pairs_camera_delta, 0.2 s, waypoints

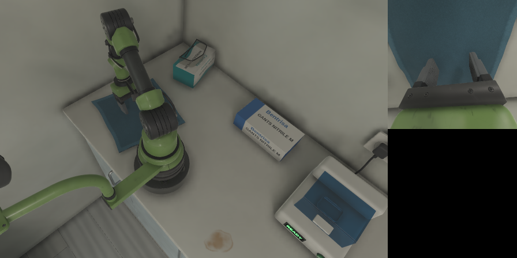R -223 -91 962, 11 70 70, -75 52 -41, 66. Camera 809, 6 -55 -83

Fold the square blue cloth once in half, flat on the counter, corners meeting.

position x=+66 y=+5 z=-15 rotation rx=-2.8 ry=+10.3 rz=+14.8 grip=-7
